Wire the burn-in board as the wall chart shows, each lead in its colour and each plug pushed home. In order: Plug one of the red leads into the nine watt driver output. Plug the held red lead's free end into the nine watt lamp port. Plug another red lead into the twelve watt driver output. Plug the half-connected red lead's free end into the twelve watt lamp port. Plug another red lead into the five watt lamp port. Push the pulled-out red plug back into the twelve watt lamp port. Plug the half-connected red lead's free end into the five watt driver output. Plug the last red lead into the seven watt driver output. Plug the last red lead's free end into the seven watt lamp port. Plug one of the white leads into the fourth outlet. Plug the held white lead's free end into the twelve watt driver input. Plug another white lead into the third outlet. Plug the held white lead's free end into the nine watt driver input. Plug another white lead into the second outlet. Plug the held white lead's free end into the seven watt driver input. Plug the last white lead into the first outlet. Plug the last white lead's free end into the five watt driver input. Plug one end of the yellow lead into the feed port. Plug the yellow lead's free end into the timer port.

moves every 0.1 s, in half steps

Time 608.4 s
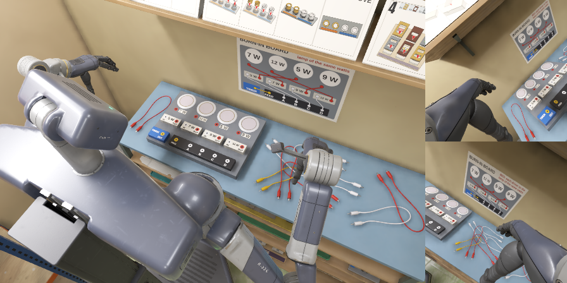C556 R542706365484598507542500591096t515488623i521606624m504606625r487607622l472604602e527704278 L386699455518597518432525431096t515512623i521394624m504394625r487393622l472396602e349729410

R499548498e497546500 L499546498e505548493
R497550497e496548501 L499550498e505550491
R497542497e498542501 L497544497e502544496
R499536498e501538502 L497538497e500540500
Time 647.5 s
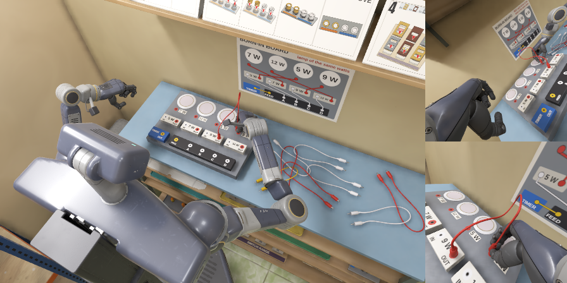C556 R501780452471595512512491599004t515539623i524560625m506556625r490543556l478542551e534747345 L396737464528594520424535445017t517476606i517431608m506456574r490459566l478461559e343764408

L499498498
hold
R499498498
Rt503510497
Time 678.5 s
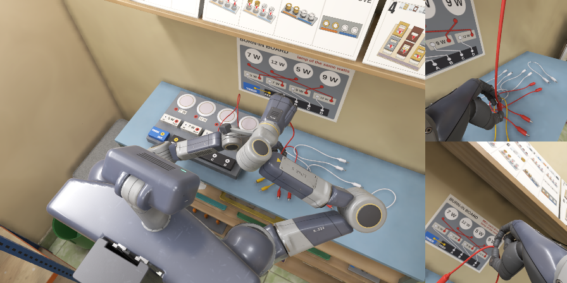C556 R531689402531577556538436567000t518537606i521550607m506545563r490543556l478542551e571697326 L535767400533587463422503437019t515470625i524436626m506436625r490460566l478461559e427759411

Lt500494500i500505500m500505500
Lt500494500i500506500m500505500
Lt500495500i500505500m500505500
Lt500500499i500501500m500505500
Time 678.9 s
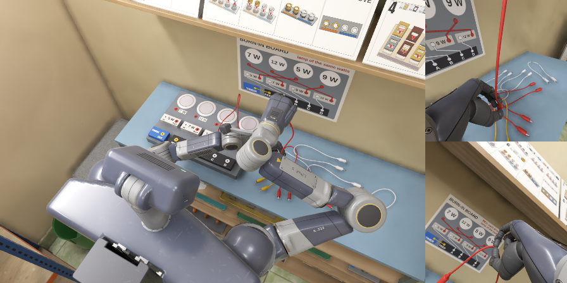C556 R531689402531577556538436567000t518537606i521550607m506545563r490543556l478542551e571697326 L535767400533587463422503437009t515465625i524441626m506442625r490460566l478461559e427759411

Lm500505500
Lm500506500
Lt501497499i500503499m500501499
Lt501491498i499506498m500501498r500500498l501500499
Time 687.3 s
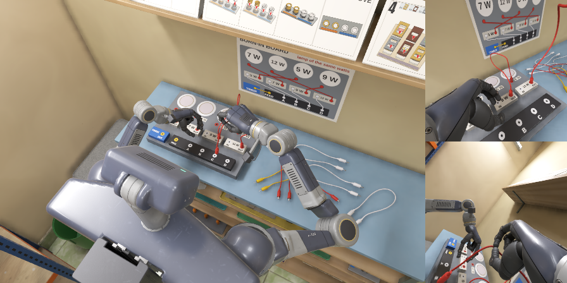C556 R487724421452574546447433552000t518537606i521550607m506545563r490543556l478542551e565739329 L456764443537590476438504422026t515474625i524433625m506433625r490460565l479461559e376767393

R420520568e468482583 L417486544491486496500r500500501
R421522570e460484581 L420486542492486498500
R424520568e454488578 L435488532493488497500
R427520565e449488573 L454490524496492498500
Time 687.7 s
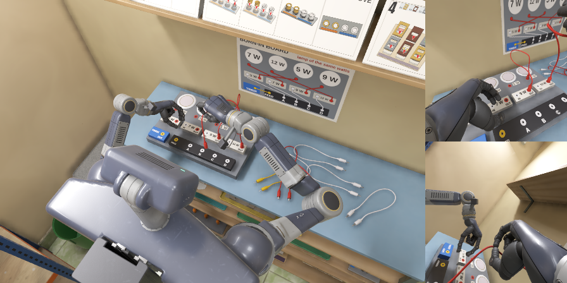C556 R471728435452574546447433552000t518537606i521550607m506545563r490543556l478542551e557736347 L440761452541587474446501416026t515474625i524433625m506433625r490460566l479461559e370765392

R435518558 L476494510497494499500
R446514549 L492498502
R457510538
R468508529
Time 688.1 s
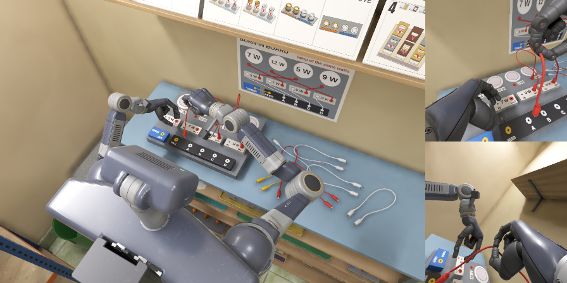C556 R457732448452574546447433552000t518537606i521550607m506545563r490543556l478542551e546734358 L435760454543586474449500414026t515474625i524433625m506433625r490460566l479461559e369764392

R478504518
R487502510
R495500503500500500500
hold
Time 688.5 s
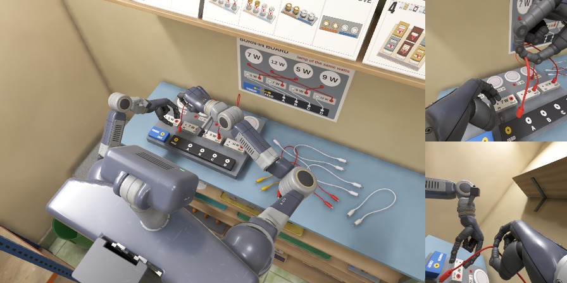C556 R452734452452574547447433552000t518537606i521550607m506545563r490543556l478542551e543734361 L435760454543587474449500414026t515474625i524433625m506433625r490460566l479461559e369764392

hold
hold
hold
R502498496 L502498496
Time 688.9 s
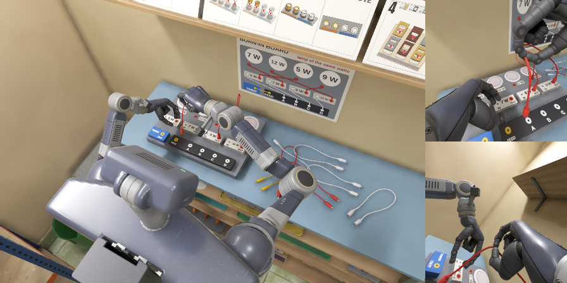C556 R452734452452574547447433552000t518537606i521550607m506545563r490543556l478542551e543734361 L435760454543587474449500414026t515474625i524433625m506433625r490460566l479461559e369764392

R504498495
L502498496
R501498495
hold
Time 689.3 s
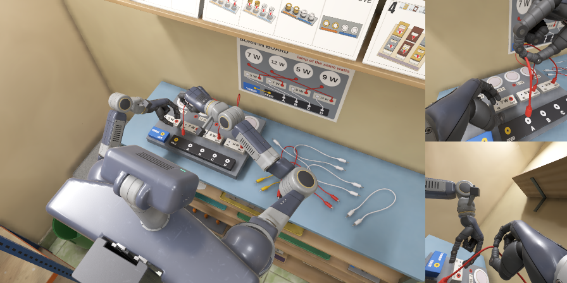C556 R453734452452574547447433552000t518537606i521550607m506545563r490543556l478542551e543734361 L436760454543587474449500414026t515474625i524433625m506433625r490460566l479461559e369764392

hold
hold
hold
hold
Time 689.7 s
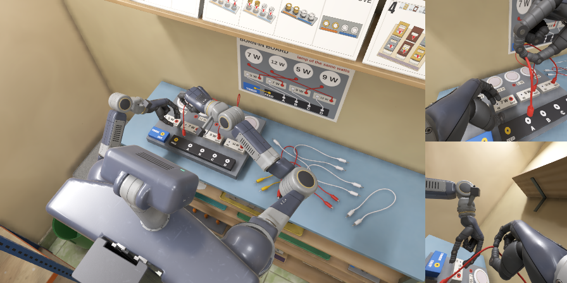C556 R453734452452574547447433552000t518537606i521550607m506545563r490543556l478542551e543734361 L436760454543587474449500414026t515474625i524433625m506433625r490460566l479461559e369764392

hold
hold
hold
hold
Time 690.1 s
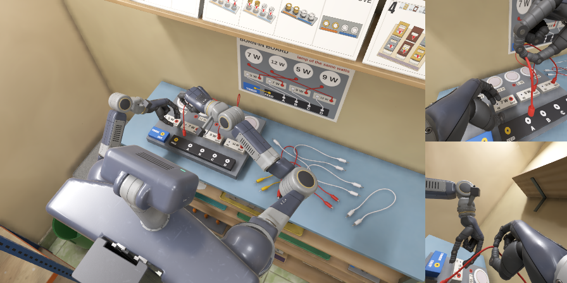C556 R453734452452574547447433552000t518537606i521550607m506545563r490543556l478542551e543734361 L436760454543587474449500414026t515474625i524433625m506433625r490460566l479461559e369764392

hold
L504496484493500504500t500499499i500501500
L509496469487500510500
L517498455484500512500t500499500m500501500
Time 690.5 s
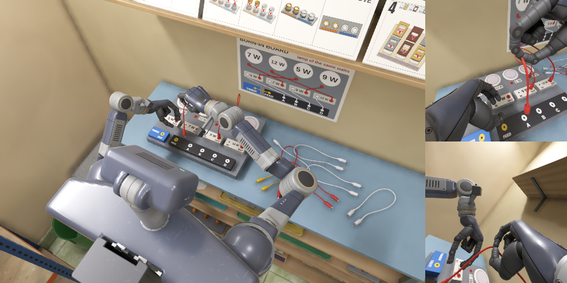C556 R453734452452574547447433552000t518537606i521550607m506545563r490543556l478542551e543734361 L436760451540587470449494414024t515473624i524433625m506433625r490460566l479461559e369763393

L523498449481500511500
L521498461486500508500
L517498478493502504500
L510498489
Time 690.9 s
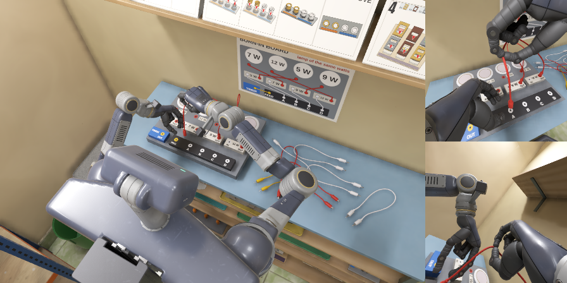C556 R453734452452574547447433552000t518537606i521550607m506545563r490543556l478542551e543734361 L441760442534585461449482416024t515473624i524434625m506434625r490460566l479461559e370762395

L504498495500500500500
hold
hold
L505498497501500497500t500498500i500499501
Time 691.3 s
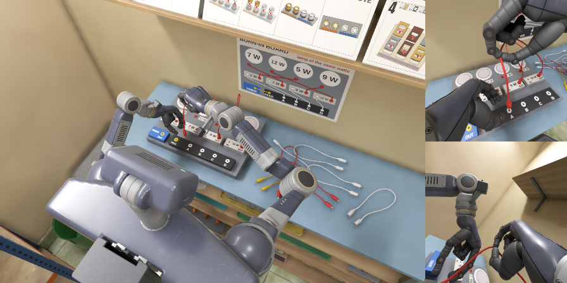C556 R453734452452574547447433552000t518537606i521550607m506545563r490543556l478542551e543734361 L441760442535585461449482416023t515472624i524434625m506434625r490460566l479461559e370762395

L509498495500500493500t500494499i500501500m500502499r500500499
L518498487t500499500i500499500m500501500r499500500
L525498483t500495498i500503499m500503499r500500499
L525498483t500502500i500502500m500500501r500500501
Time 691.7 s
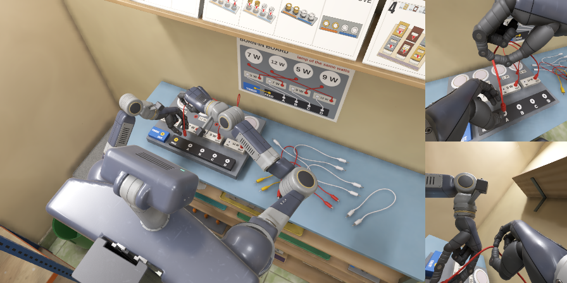C556 R453734452452574547447433552000t518537606i521550607m506545563r490543556l478542551e543734361 L445760440537584461449484416017t515468623i524435625m506436624r490460566l479461559e372763395

L518498487t500497500i500501500m500501500r500500499
L509498492t500494499i500502500m500502500r500500497l500499498
Lt501489497i499504499m500504498l501500497
Lt500504501i500500501m500499501r500500501l500500501
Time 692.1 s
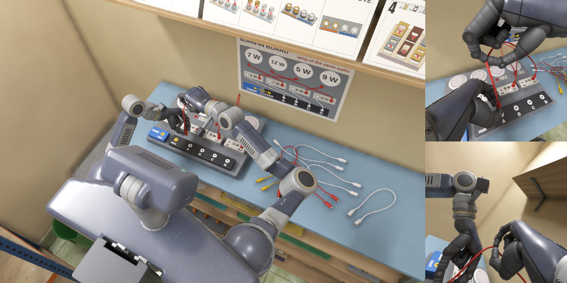C556 R453734452452574547447433552000t518537606i521550607m506545563r490543556l478542551e543734361 L447760439537584461449484416009t516462622i523437625m506439624r490460563l479461557e372764395

Lt499503502i500502501m500502501
Lt499507502i501498500m500503501
Lm500505500
Lt500502500m500505500
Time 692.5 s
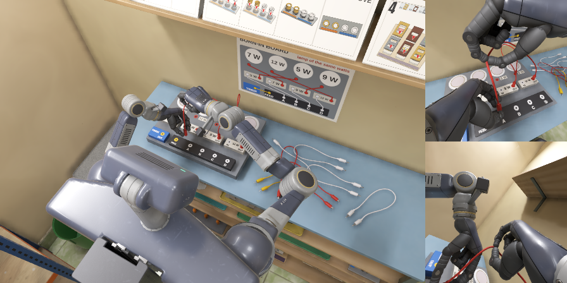C556 R453734452452574547447433552000t518537606i521550607m506545563r490543556l478542551e543734361 L447760439537584461449484416015t515469624i524436625m506442625r490460566l479461559e372764395

Lm500505500
Li500499501m500505500
Lm500505500
Lt501496499i499501500m500501499
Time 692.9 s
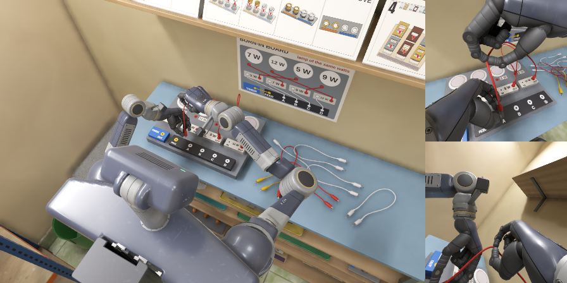C556 R453734452452574547447433552000t518537606i521550607m506545563r490543556l478542551e543734361 L447760439537584461449484416013t515469624i524434626m506448626r490460566l479461559e372764395

Lt501490498i499505499m500503498r500500498l500500498
Lt500495500i500506500m500502500r500500501l501500500
Lr500500501l500500501
Lt500502501i500500499m500498501
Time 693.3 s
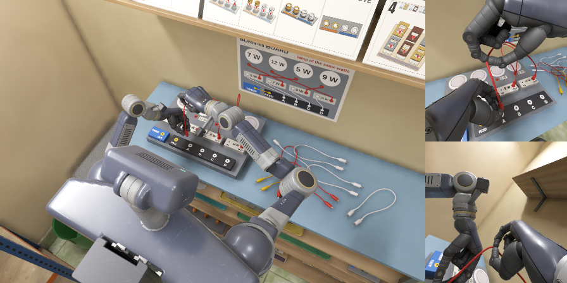C556 R453734452452574547447433552000t518537606i521550607m506545563r490543556l478542551e543734361 L447760439537584461449484416004t515464624i524439626m506449625r490460566l479461560e372764395

Lt501496499i499501499m500500499r500500499l500500499
Lt501491497i499503499m500503498r500500497l501500497
Lt501488496i499507498m500506497
Lt501492497i499507498m500504498r500500497l501499497
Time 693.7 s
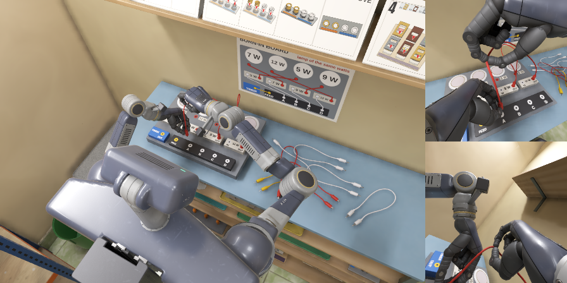C556 R453734452452574547447433552000t518537606i521550607m506545563r490543556l478542551e543734361 L447760439537584461449484416000t515461623i524439625m506452623r490460564l479461557e372764395

Lr500500497
Lr500500497l501500498
Li499507498r500500497l500500498
Lt501494498i499505498
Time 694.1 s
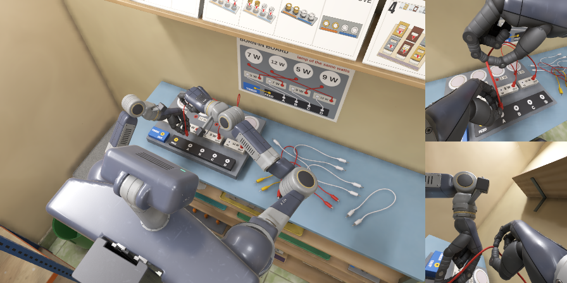C556 R453734452452574547447433552000t518537606i521550607m506545563r490543556l478542551e543734361 L447760439537584461449484416000t515461623i523439625m506452623r490460560l479460554e372764395

Lt500498500i500502500m500501500r500500501l500499500
Lt500501500i500499500m500499500l500500501
Lt500502500i500498500m500497500
Lt500503500i500496500m500496500
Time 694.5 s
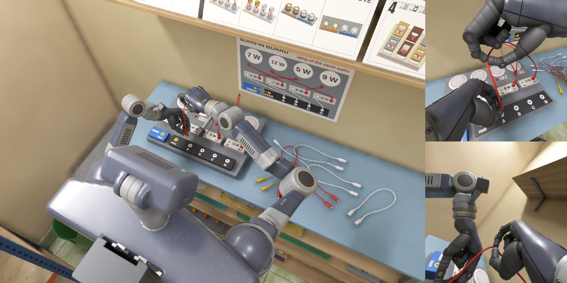C556 R453734452452574547447433552000t518537606i521550607m506545563r490543556l478542551e543734361 L447760439537584461449484416003t515463623i524438625m506451623r490460561l479460555e372764395

Lt500504500i500495500m500495500l501500501
Lt500505500m500488501r500500502l500500502
Lt500505501i500499500l500501502
Lt500504501i500502500m500492502r500500502l500501502
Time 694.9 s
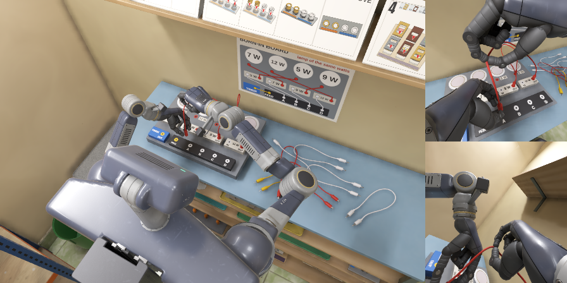C556 R453734452452574547447433552000t518537606i521550607m506545563r490543556l478542551e543734361 L447760439537584461449484416018t515469624i524434625m506438624r490460563l479461557e372764395

Lm500496501r500500502l500500502
Lr500500502
L503496498r500500502l500500502
L505496497t500495500i500504500m500504500
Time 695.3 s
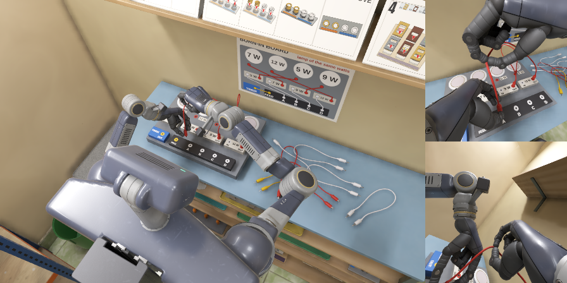C556 R453734452452574547447433552000t518537606i521550607m506545563r490543556l478542551e543734361 L447759439537584461449484416019t515470624i524436625m506436625r490460566l478461559e373764395

Li500505500
Lt500495500i500505500m500505500
Lt500495500i500505500m500505500
Lt500495500i500505500m500505500
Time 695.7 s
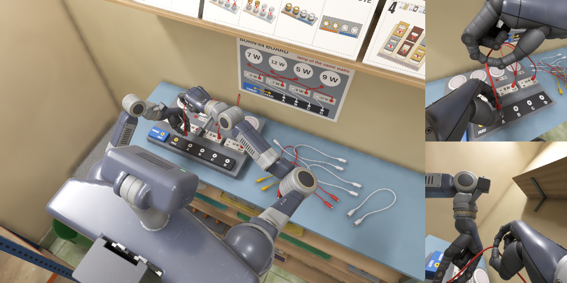C556 R453734452452574547447433552000t518537606i521550607m506545563r490543556l478542551e543734361 L448759439537584461449484416008t515465625i524441626m506442626r490460566l478461560e373764396

Lt500500499i500506500m500502500
Lt501495498i499502499m500501499
Lt501490496i499503498m500503498r500500498l501499498
Lt502486496i499503498m500504498r500500497
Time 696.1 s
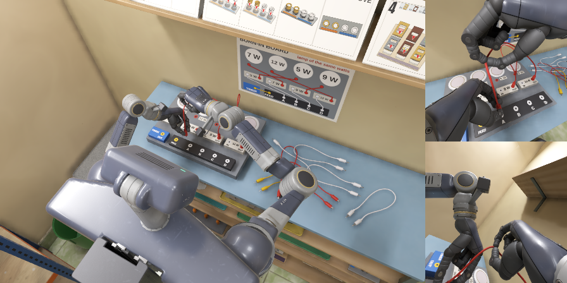C556 R453734452452574547447433552000t518537606i521550607m506545563r490543556l478542551e543734361 L448759439537584461449484416007t515464624i524443626m506442625r490460566l479461559e373764395

Lt501490497l501499497
Lr500500497
Li499505498r500500497l500500498
Lr500500497l500500498
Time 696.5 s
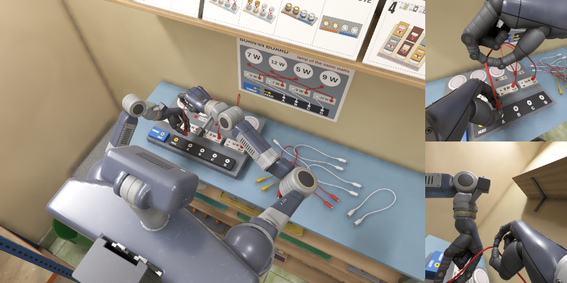C556 R453734452452574547447433552000t518537606i521550607m506545563r490543556l478542551e543734361 L448759439537584461449484416006t515463624i524442625m507442625r491460561l479460556e373764395

hold
Lr500500497l500499498
Lt501491497l500499498
Lt501490497m499505497r500499497l500499498
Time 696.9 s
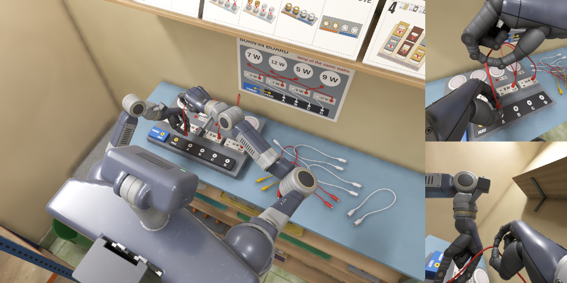C556 R453734452452574547447433552000t518537606i521550607m506545563r490543556l478542551e543734361 L448759439537584461449484416006t515463624i524442625m507442625r491460558l479459553e373764395

Ll500499498
Li499506498r499499499
Lr499499499
Rt499503498i499498497m500500503r500499502l500499501 Lm500505498l500500499
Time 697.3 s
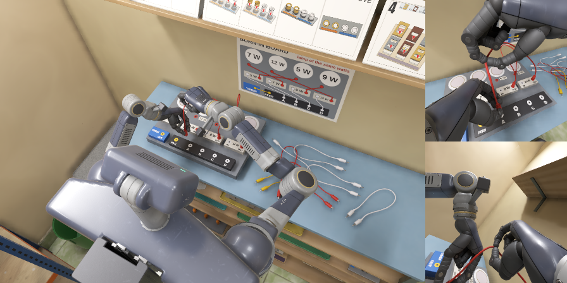C556 R453734452452574547447433552000t518537606i521550607m506545563r490543556l478542551e543734361 L448759439537584461449484416005t515463624i524443625m506442625r490459557l478458551e373764395

Rt499494500i498510500m500498507r500499504l500499503 Lr500498499
Rt498489500i497518500m500500508r500498508l501497506 Lt501492498i499504499m500504499
Rt499488502i497519501m500500507l501498507
Ri498511501m500500505
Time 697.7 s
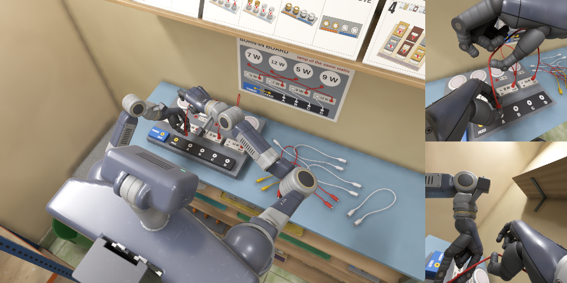C556 R453734452452574547447433552012t517527606i518566607m506544571r490541563l479539557e543734361 L448759439537584461449484416006t515463624i524442626m506442625r490457556l478458551e373764395

Rt500497500r500500502 Li498505498
Rr500500502
hold
R505494492e506492499
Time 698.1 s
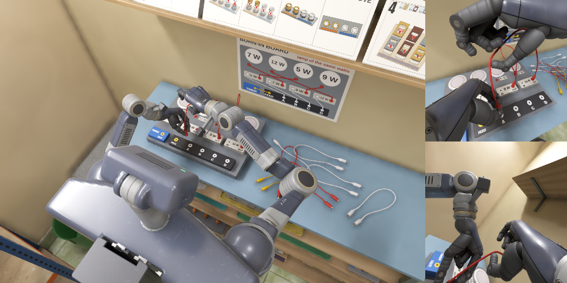C556 R453734452452574547447433552017t517525607i517570608m506543574r490540566l479539559e543734361 L448759439537584461449484416006t515463624i523442625m506442625r490457556l478458551e373764395

R511490487
R526478473 L500502500503502501500
R543470460499504498500 L499506505505506501500
R553472453498512497500 L495514522512512500500
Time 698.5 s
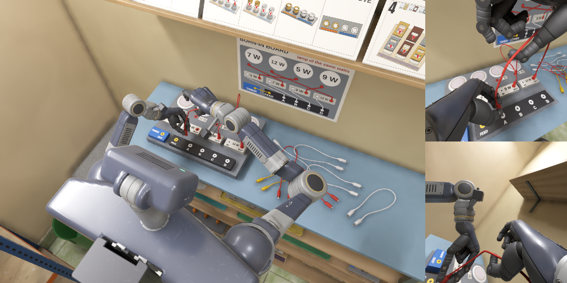C556 R460729446454575548448434554017t517525606i517570608m506543574r490540566l479539559e549732357 L447761440535586462446486417006t515463624i523442625m506442625r490457556l478458551e373764395

R560482452493522493500t501504500i501495500 L492522540521520499500e496496500
R571492447487534489500t501505500 L490522560529528501500
R583496444482546490500i501495500 L490516576533534501500t501490497i499506498m500505497
R597494443479556489500t500502500i500496500e534484460 L501506586531530500500t501489496i499507498m500506497
